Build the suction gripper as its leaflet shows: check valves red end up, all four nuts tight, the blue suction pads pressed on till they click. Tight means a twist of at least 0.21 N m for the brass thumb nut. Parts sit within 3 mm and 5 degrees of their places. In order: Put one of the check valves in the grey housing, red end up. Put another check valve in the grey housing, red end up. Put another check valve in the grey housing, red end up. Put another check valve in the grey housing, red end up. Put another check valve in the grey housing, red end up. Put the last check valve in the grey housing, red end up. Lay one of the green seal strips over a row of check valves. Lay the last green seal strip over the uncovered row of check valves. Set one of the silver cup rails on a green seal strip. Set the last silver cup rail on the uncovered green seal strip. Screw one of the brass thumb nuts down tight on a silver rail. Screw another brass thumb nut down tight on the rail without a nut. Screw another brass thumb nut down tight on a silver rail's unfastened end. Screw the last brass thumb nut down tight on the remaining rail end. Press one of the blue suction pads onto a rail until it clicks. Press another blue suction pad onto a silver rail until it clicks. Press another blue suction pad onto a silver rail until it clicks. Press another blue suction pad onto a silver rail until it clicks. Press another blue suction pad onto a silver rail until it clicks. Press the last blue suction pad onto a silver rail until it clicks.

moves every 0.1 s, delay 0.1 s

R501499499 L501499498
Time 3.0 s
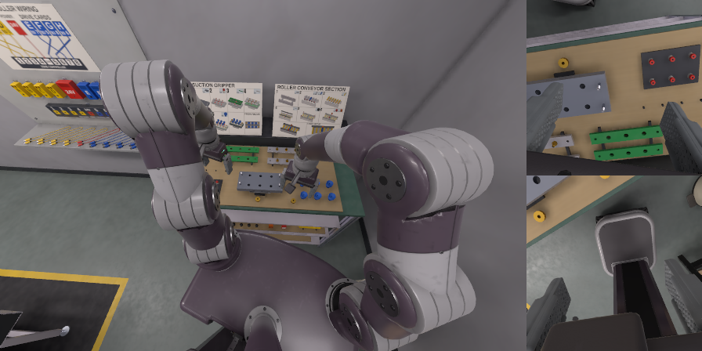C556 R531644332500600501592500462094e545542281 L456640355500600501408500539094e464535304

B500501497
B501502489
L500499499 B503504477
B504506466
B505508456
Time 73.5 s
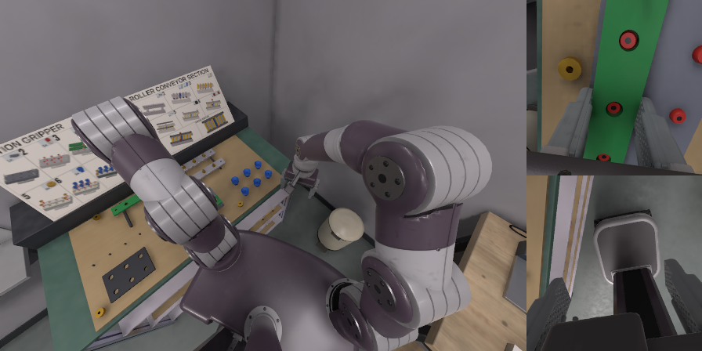C556 R531645332500600501592500462094e544542282 L429676318499600500434500575042e441550307

hold
hold
hold
L501500499501500499510
hold
hold
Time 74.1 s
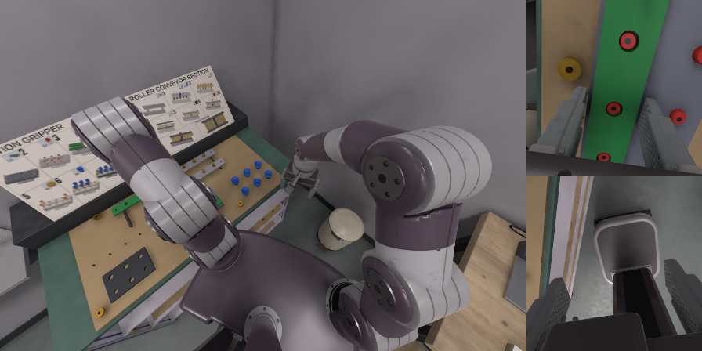C556 R531645332500600500592500462094e545542282 L429676318500600500434500575052e441550306

hold
hold
hold
L500488500
L495478502
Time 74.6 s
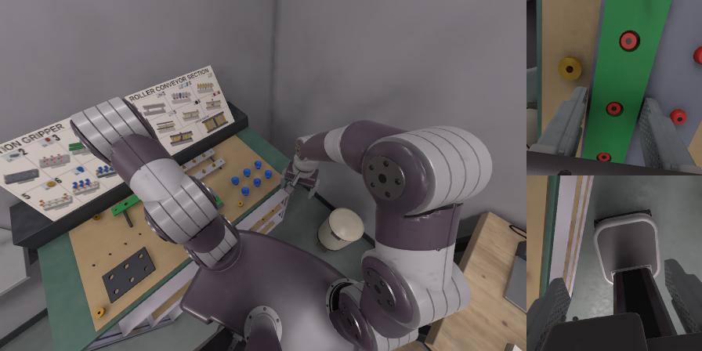C556 R531645332500600500592500462094e545542281 L430674318500600500434500575052e442549305

L479479508
L463485514500500500505
L454492518
L451497519
L451500519
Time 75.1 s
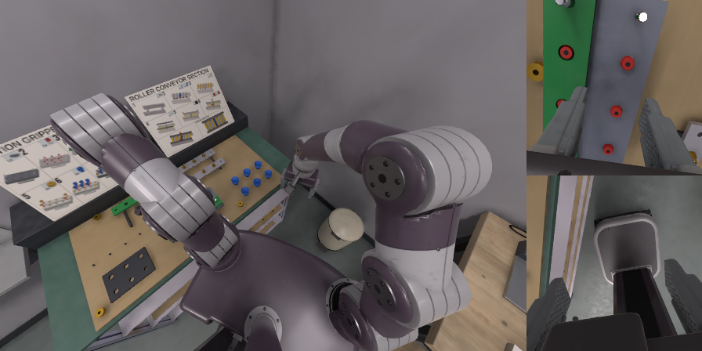C556 R531645332500600501592500462094e545542282 L410667326501600500434500575052e436549305

L451502518
L451504518
L452506518
L452508518
L451509518
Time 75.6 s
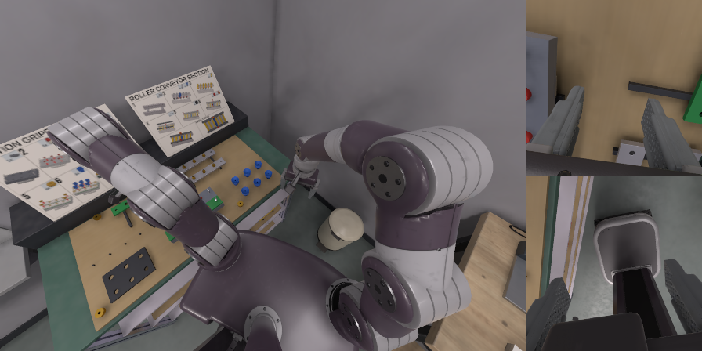C556 R531645332500600501592500462094e545542281 L383670337501600500434501575057e421560311

L451510518
L452512518
L454515518
L458517516
L469518512
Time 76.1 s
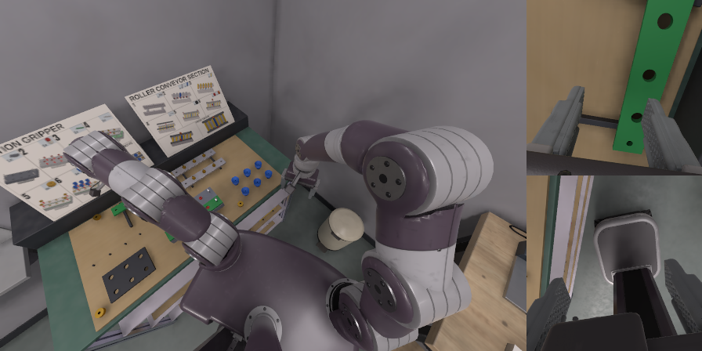C556 R531645332500600501592500462094e545542281 L358678347501600499434501575057e406581316

L481517507
L491510503
L498503501
hold
hold
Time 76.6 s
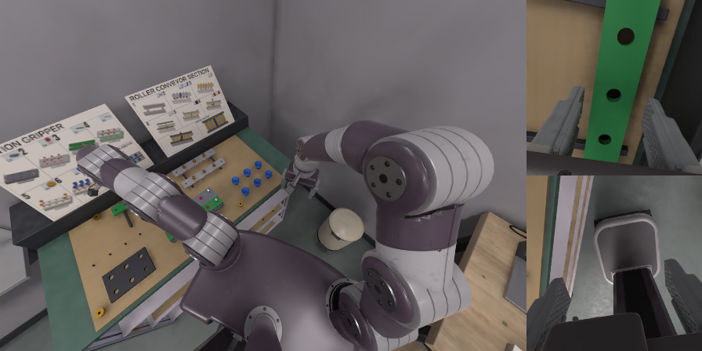C556 R531645332500600501592500462094e545542281 L353683349500600500434500575057e403589318

hold
L500506499
L501512499
L501514499
L501513499
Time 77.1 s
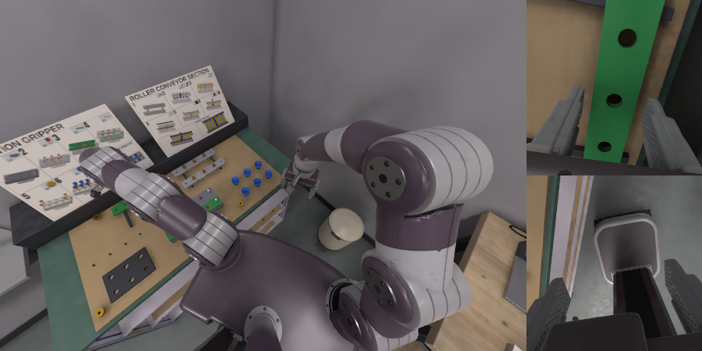C556 R531645332500600501592500462094e545542281 L353687349500600500434500575057e402592318

L501508499
hold
hold
L501498499500500500460
L501498499500500500460
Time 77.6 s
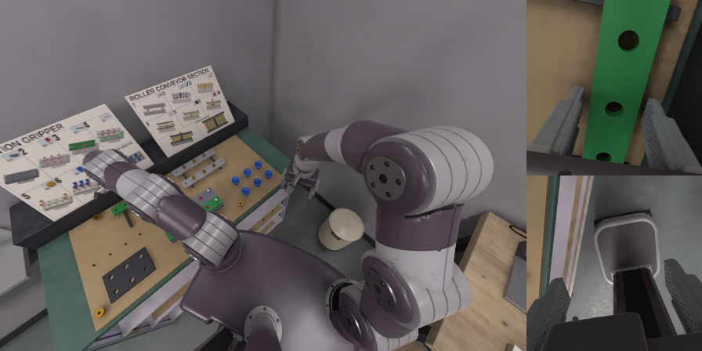C556 R531645332500600501592500462094e545542281 L353690349500600500434500575043e402593318

L500499499500500500460
L500499499500500500490
L501499499500500500490
L501499499500500500490
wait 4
L502489499
L506478498
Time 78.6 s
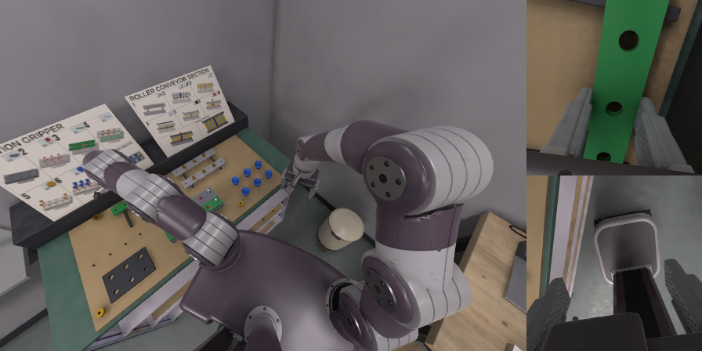C556 R531645332500600500592500462094e545542281 L353688349500600500434500575042e403592318

L520471494
L534471490
L543472488
L547475487
L548478486
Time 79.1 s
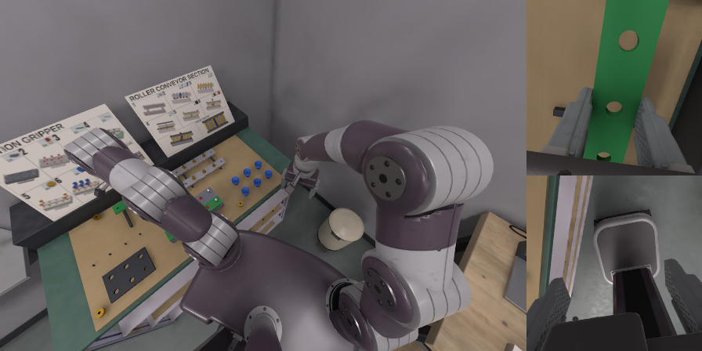C556 R531645332500600500592500462094e545542281 L370674344499600500434499575042e413569315

L549480486
L550482486
L550483485
L551485485
L551487485
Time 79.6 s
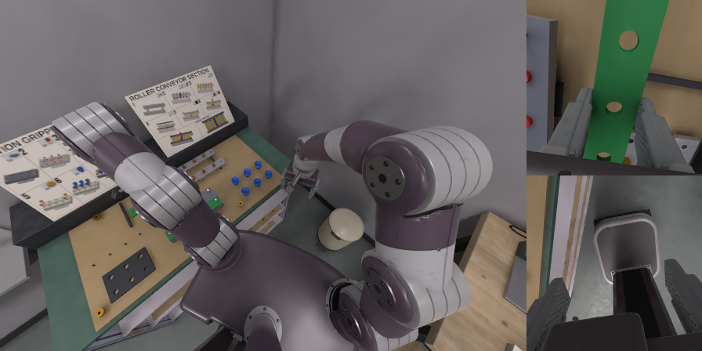C556 R531645332500600500592500462094e545542281 L397665336499600500434499575042e431552309

L550490485
L548494486
L538501489
L526506492
L513505496
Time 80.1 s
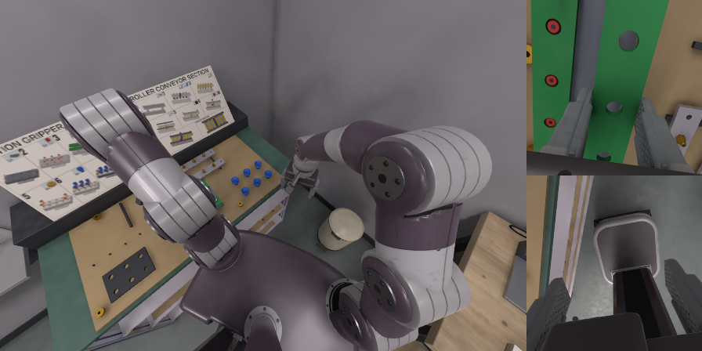C556 R531645332500600500592500462094e544542282 L418664330500600500434500575042e442546305

hold
hold
hold
hold
hold
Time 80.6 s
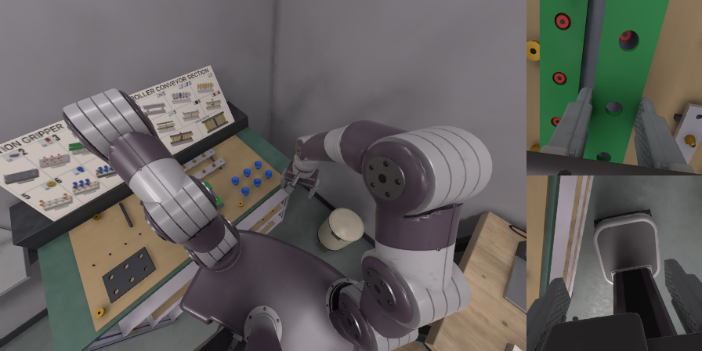C556 R531645332500600501592500462094e545542282 L419664330500600500434500575042e443546305

L500503499
L501507499
L501508499
L501508499
L500511499
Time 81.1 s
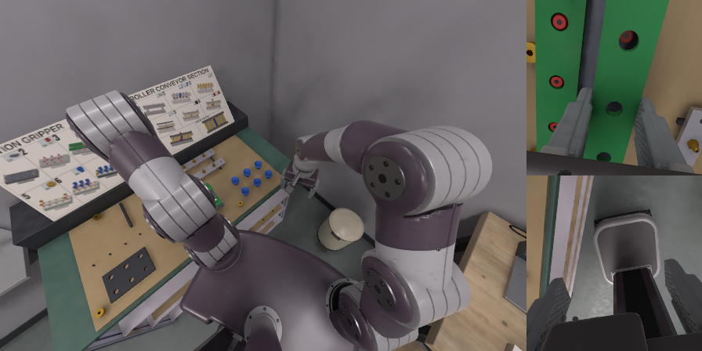C556 R531645332500600500592500462094e545542281 L419668330500600500434500575042e441548307

L500514499
L500514499
L501513499
L501508499
hold
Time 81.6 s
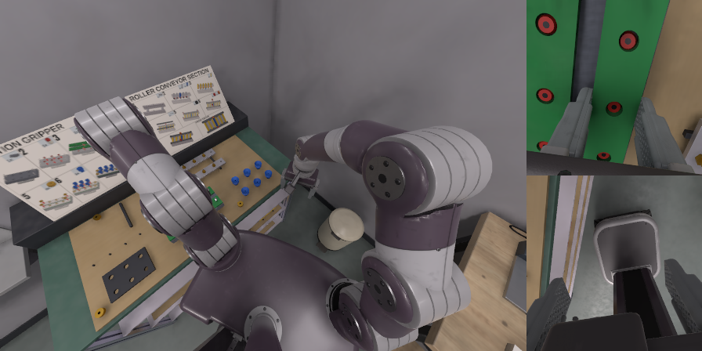C556 R531645332500600500592500462094e545542281 L419676330500600500434500575042e437553311

hold
hold
hold
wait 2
L501500499500499501510
hold
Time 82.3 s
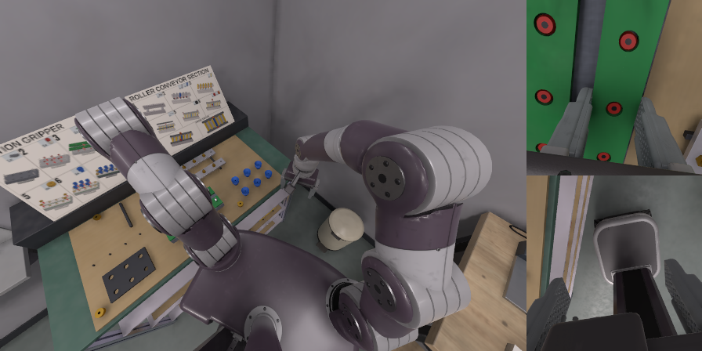C556 R531645332500600500592500462094e545542282 L419676330500600500434500575042e437553311

L501499499500500500500
L500499499
hold
hold
hold
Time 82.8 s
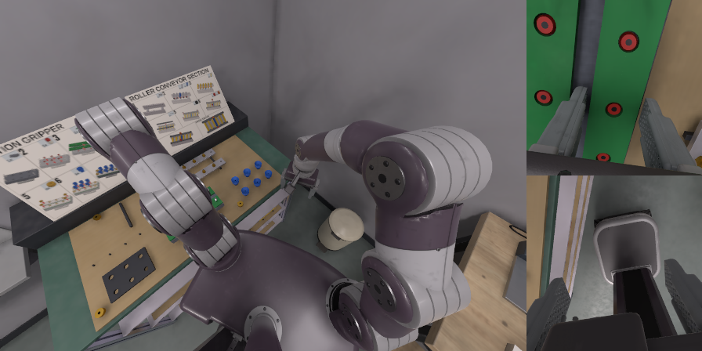C556 R531645332500600500592500462094e545542281 L419676330500600500433500575052e437553311

L501488500
L501479504
L502480520
L503485536500500500505
L503492546
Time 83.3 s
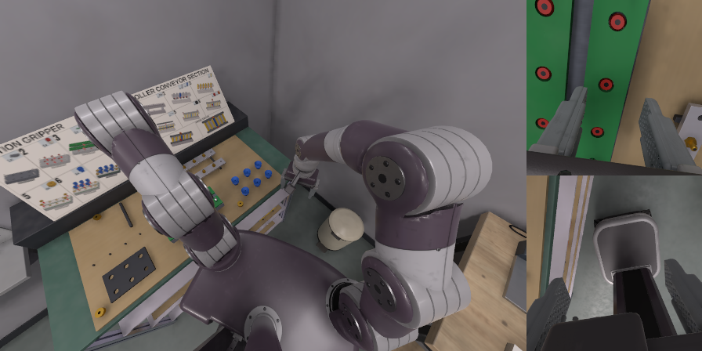C556 R531645332500600501592500462094e545542282 L420668339499600500433500575057e441550312

L503498550
L504503550
L504505549
L504509549
L504513548
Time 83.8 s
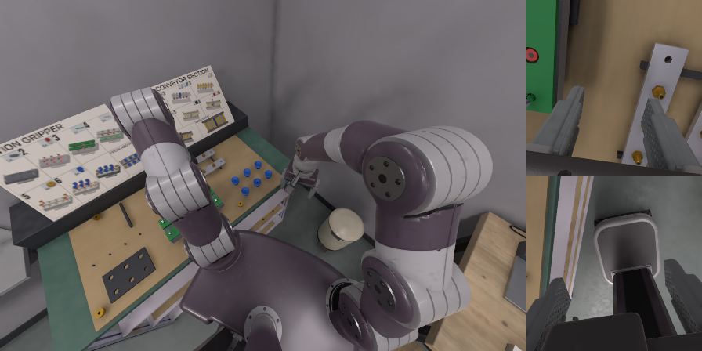C556 R531645332500600501592500462094e545542281 L422670366500600499433500575057e442558327

L503518544
L502523538
L502524525
L502520512
L501511504
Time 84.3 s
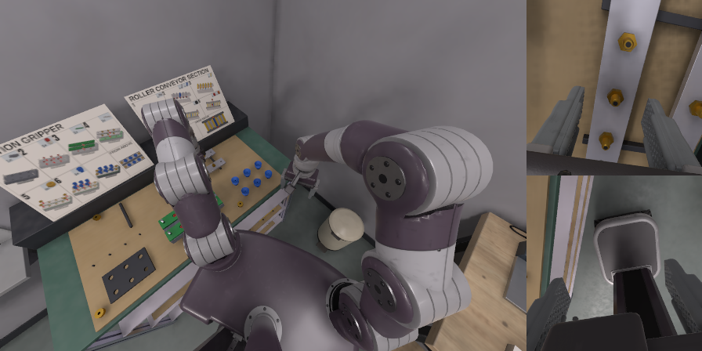C556 R531645332500600500592500462094e545542281 L424682382500600499433500575057e441572339

L500503500
hold
hold
hold
L502506499
L502513499
